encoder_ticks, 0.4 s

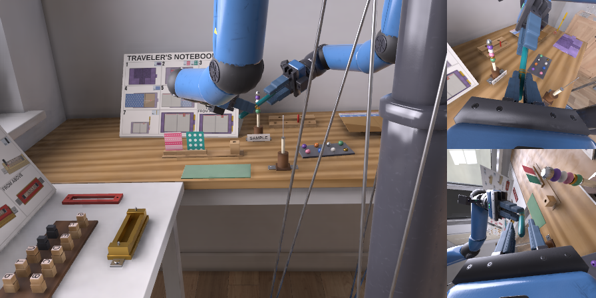R joints 14 2 80 66 -97 150, 437 -97 173, 5 92 -38, 29 -38 -88, 30. L joints -5 4 76 64 -83 82, 442 -18 154, -4 -89 -45, -100 5 -1, 14. Torso joints 817. Base. Camera -484 621 495, 79 -47 -39, -53 -85 -5
2210,2066,2963,2799,944,3760,30,1986,2098,2917,2773,1102,2984,14,817,0,0,2048

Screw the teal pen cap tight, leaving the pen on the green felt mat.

2274,2072,3015,2797,862,3787,30,2021,2109,2891,2742,1061,2940,0,817,0,0,2048
